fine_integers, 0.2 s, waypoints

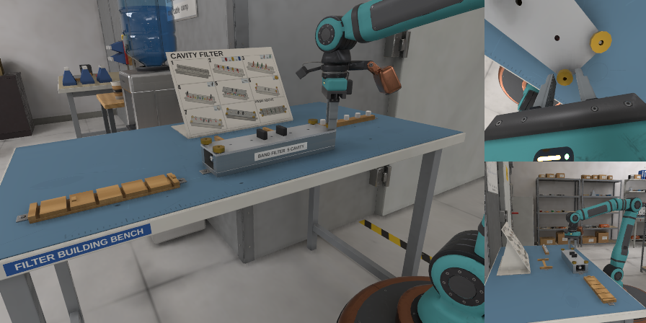R 391 196 76, 0 0 -100, 97 -26 0, 36. Camera -412 554 295, 93 -13 -36, -15 -99 -4
39126,19649,7614,-24906,-19064,5,3590

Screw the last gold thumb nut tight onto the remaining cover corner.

39030,19656,7705,-18902,-25024,38,3590
